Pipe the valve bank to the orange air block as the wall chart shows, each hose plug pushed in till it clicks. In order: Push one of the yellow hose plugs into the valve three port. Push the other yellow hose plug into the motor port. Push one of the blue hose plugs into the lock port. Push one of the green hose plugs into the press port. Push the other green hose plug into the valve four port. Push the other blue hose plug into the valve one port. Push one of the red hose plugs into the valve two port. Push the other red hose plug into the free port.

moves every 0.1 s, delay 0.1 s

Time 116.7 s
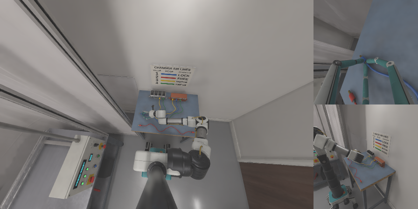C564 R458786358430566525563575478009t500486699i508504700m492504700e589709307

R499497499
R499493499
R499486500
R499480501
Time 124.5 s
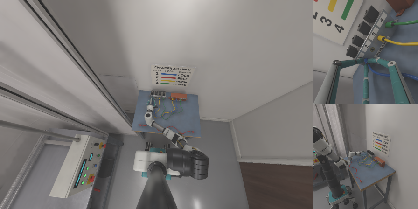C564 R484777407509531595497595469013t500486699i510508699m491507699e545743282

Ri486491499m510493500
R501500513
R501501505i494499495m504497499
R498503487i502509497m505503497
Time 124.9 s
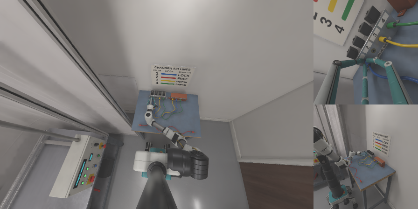C564 R484777408509530595497595470007t500486699i506499701m491501701e545742283

R498503481i505515498m502509497
R498503481i506519499m503512498
R499503487i504521500m502514499
Ri499510501m503512501
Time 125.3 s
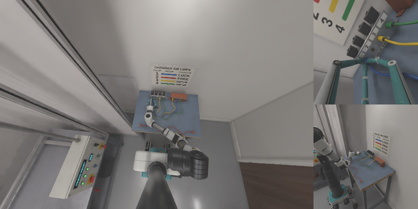C564 R484777404509530595497595470012t500486699i511510698m492505698e546743279

Ri497493502m501503502
R500500498i496486502m500495502
Ri497487501m499490501
Ri498493500
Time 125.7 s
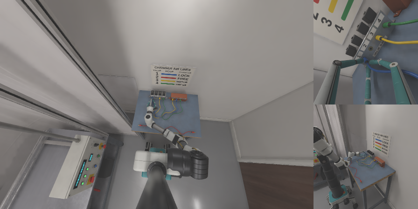C564 R484778402509530595497595470016t500486699i509512700m493513700e546744278

Rt500496500i507501500m493499499
Ri510503499
hold
Ri503501500
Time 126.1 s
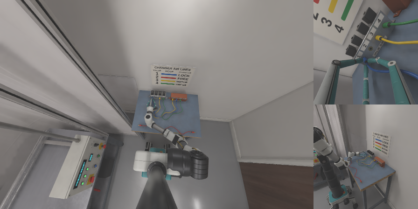C564 R484778402509530595497595470019t500483699i514508700m487508700e546744278

Ri499500500m499500500
hold
hold
Ri499500500
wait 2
R499491497498499500500
R499482494495498500500
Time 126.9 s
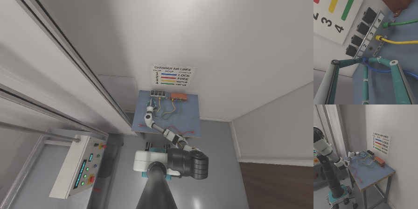C564 R484778402509530595497595470023t500482699i516509699m485509699e546744278

R498470487492493500500
R497463480489487500500
R496464474489482500500
R495470471490480500500
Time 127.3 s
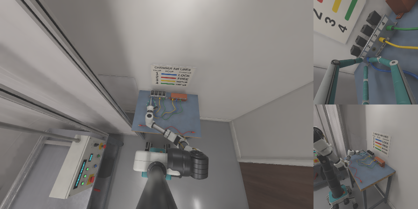C564 R483771399503538593499593462023t500482699i515509699m485509699e551745276

R494480469492479499500
R493485467493478499500
R493489465494477498500
R492492462495477498500
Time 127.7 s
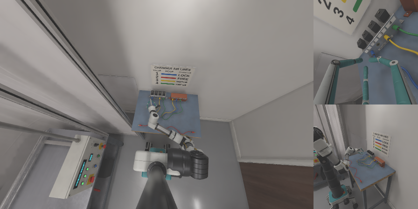C564 R480763389482547586509588454023t500482699i515509699m485509699e564744274

R492495461495477498500
R492496460495477498500e543485501
R492497460496477498500
R492499459496477498500
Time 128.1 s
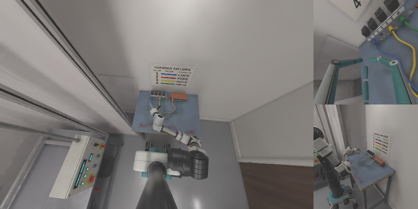C564 R476762376462553576524585453023t500482699i515509699m485509699e579740274

R492499459496477497500
R491501458496477497500
R491501458497476497500
R490502458497476497500
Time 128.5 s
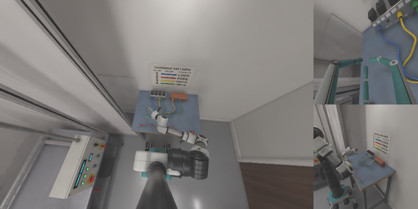C564 R473762361445557561538582458023t500482699i515509699m485509699e591734276

R490503458497476497500
R490504458497477497500e523474516
R490507459497477497500e519475517
R488509459498477496500e516471524
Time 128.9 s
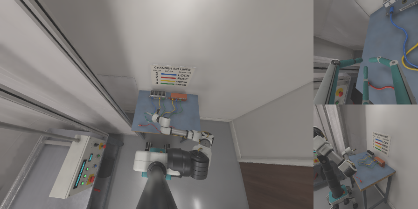C564 R469763346433561543551580467023t500482699i515509699m485509699e600725281

R487515461498476496500e512464534
R486522463498477496500e506460542
R487530469498480496500e499463542
R488534476498484496500e492471538
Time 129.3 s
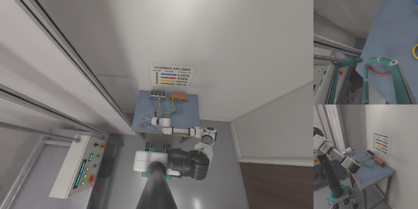C564 R464768332427564524561577481023t500482699i515509699m485509699e604716290

R490530485499490497500e490481528
R492522492e492489518
R495512496e496494509
R498505498500499500500e499497503
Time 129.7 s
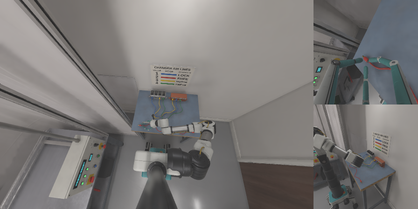C564 R461778325427567512566574489023t500482699i515509699m485509699e601709300

R499501499500499500500e501498501
hold
hold
hold
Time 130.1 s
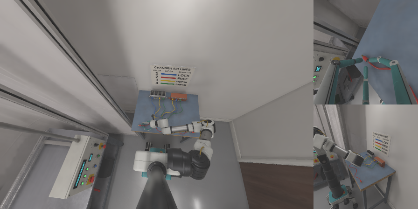C564 R460780324426567512566574490023t500482699i515509699m485509699e600709301

R497500499
R494503500500499499500t500511496i487492495m514492495e496494508
R492507500500498499500t500502500i499499500m502499500e492493511
R490509501t500506498i492496497m508495497e490494513
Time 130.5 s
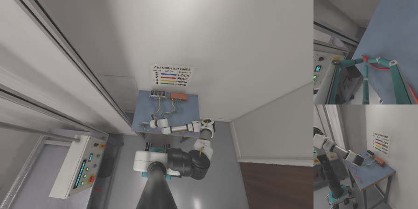C564 R459780325427567511566574490008t500489697i509505697m492505697e599708301

R490511500500498500500t500518493i478487490m522487489e491499507
R492511500t500502500i497499500m503498500
R494508500t500508498i488494496m512494496
R497506500t500493504i507505504m492505504
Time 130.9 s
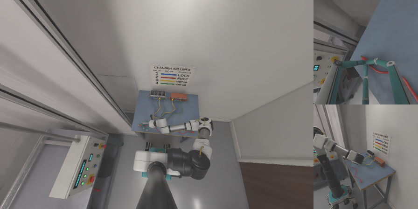C564 R457784325426567510567574491000t500492697i505502696m495502697e596708304

Rt500494502i507506503m492506503
Ri509508504m491508504
R498500499i504503501m496504501
Ri501500500m500501500
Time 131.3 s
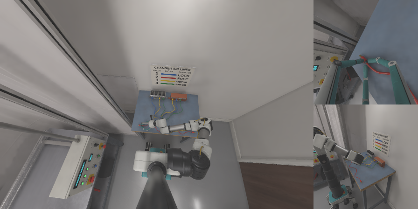C564 R457786325426567509566574491016t500486699i512507700m487507700e595709304

Rm501500500
Ri499499500
Ri495497500m505497500
hold
hold
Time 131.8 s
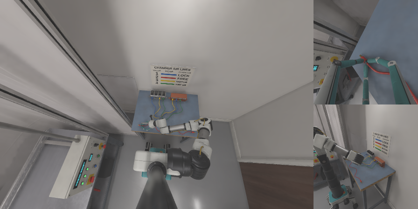C564 R456786325426567510567574491012t500486699i510506700m490506700e595709304

Ri498499500
Ri496499499m503498499
Ri495498499m504498499
Ri494498498m506497498
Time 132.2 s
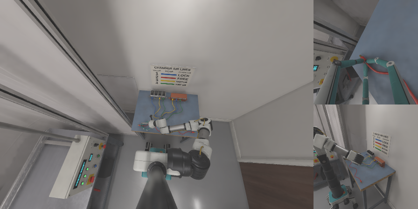C564 R456786325426567510567574491010t500486699i509504700m491505700e595709304

Ri493498498m507497498
Ri493499498m508498498
Ri492500497m509498497
Rm509499497
Ri491501497m510499496
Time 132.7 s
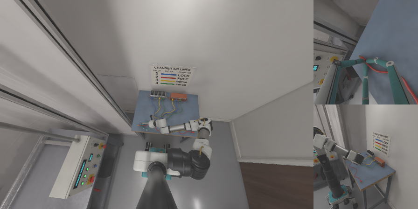C564 R457786325426567510567574491008t500486699i508504700m492504700e595709304

Ri490502497m510500496
hold
hold
R499496499
